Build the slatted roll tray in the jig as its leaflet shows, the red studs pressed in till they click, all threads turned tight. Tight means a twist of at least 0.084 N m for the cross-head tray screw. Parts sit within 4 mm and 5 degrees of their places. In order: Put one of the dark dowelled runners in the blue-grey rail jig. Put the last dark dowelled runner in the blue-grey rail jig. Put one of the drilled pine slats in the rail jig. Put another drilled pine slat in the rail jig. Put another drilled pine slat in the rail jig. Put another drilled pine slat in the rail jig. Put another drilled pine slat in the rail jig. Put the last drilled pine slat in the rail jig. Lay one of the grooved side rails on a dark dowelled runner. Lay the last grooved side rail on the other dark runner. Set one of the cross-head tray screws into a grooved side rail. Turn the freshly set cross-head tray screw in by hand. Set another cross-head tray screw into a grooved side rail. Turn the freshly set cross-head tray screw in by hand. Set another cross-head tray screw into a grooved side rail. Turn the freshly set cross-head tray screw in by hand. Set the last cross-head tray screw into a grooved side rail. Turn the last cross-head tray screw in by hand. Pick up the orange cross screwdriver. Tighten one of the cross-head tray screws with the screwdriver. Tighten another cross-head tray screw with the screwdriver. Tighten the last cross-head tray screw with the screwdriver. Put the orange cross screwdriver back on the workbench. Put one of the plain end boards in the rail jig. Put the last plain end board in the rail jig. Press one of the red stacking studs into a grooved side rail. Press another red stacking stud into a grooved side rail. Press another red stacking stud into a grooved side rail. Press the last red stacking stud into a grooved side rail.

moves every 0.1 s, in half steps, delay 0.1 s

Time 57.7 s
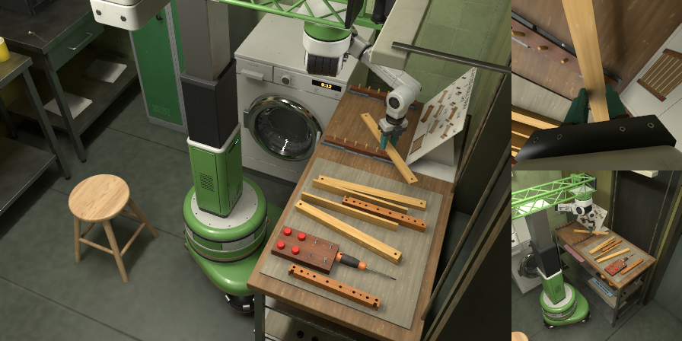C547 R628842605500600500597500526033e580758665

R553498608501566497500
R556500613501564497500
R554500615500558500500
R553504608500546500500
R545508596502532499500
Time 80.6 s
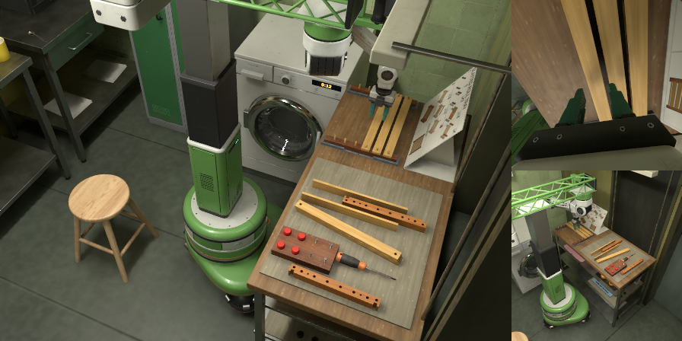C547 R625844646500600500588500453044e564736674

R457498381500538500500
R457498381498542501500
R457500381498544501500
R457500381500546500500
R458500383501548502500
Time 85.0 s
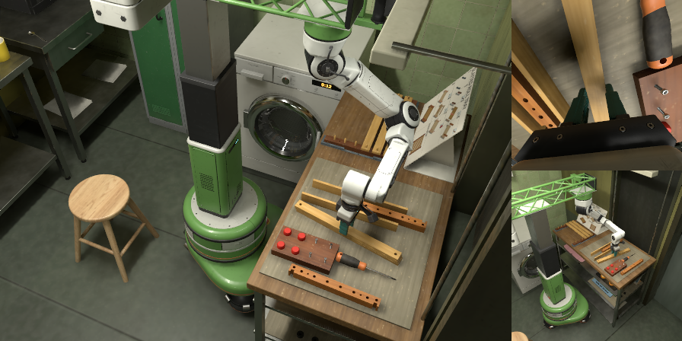C547 R577853511500600500442500418033e625784579

R501468506500498500500
R508452533500490500500e510488536
R517446564500482500500e513482569
R525460592500476500500e510478603
R530482610500470500500
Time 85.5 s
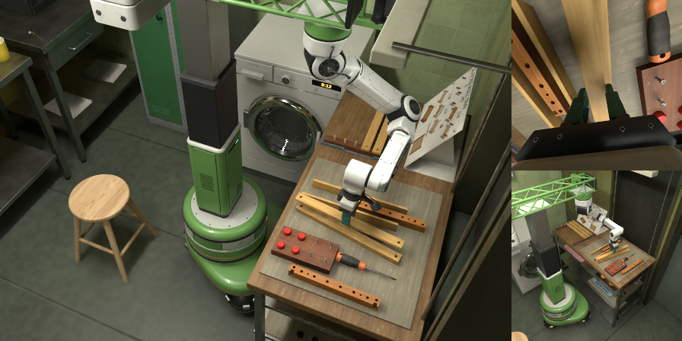C547 R579844518500600500448500415033e627782586

R534496620501462502500
R533498622503458501500
R532500621503456501500e460452649
R532500621500456500500e442446649
R532500621500454500500e431436646
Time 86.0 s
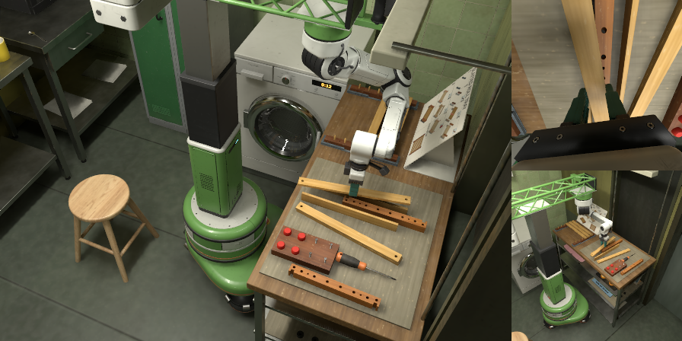C547 R587842548500600500480500402033e622772623

R532498621500452500500e420426636
R534498620500450500500e406424621
R532498621500450500500e397422608
R532500621501448502500e391424595
R533500622501446502500e393426575
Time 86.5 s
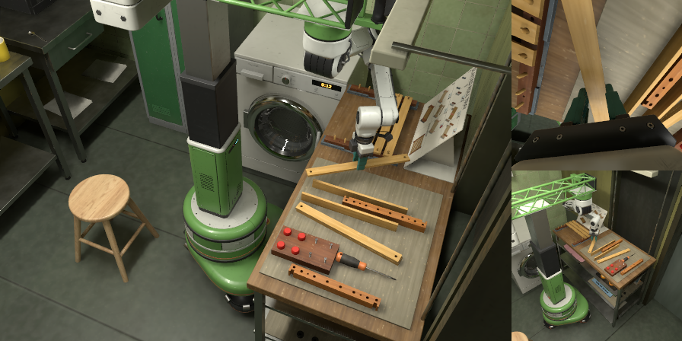C547 R596842580500600499524499403033e600753658

R535500621502448499500e397432558
R534500620501450497500e401440545
R534500620500452500500e413446533
R534498620500454500500
R534498620500456500500
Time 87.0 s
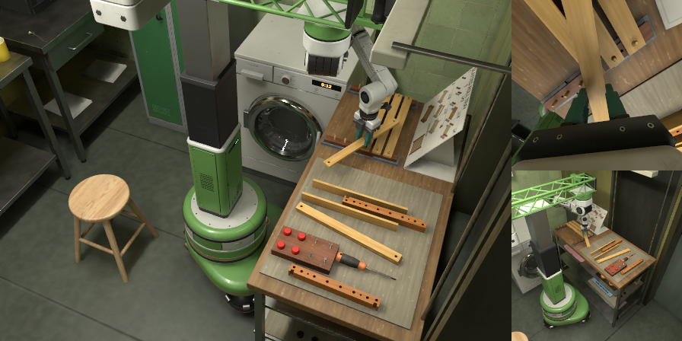C547 R605842612500600500566500425033e573736673

R534500620501458497500e437474512
R535500621501464497500e431504506
R532500621500470500500e439514503
R529504611500478500500
R528512598502484499500
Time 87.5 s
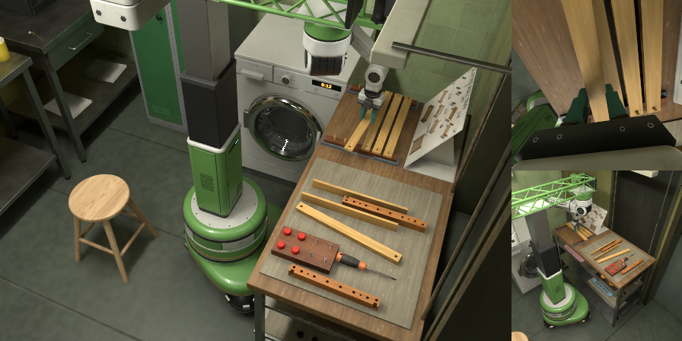C547 R614842644500600500588500452033e557732675

R518518566502490499500
R509522534
R503514510
R501504502
hold
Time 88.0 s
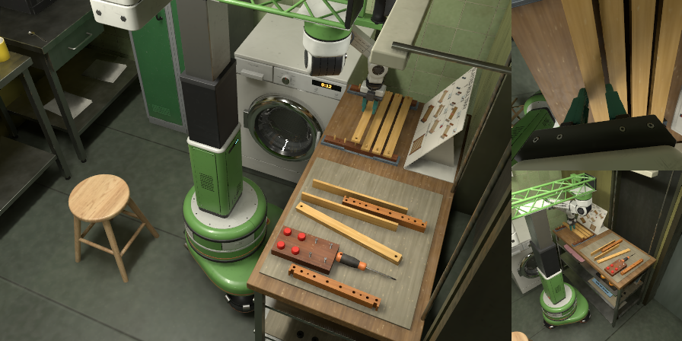C547 R618846659500600500591500460033e555736675

hold
R500504500
R502508499
R502512499
R500516500
R497520499
